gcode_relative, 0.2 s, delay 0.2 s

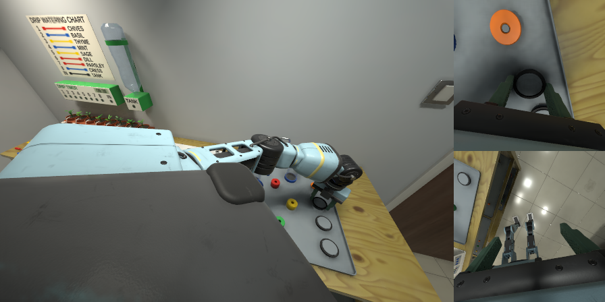R 325 -168 348, 0 0 -100, 0 -100 0, 110. L 630 246 26, 0 1 -100, 31 -95 -1, 57. Base. Head 66 39. Camera 116 78 606, 32 71 -63, 91 -41 0

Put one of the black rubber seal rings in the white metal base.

T2 G91 G1 X-1.5 Y1.3 Z37.7 A0.1 B-0.2 C1.4 S52.0
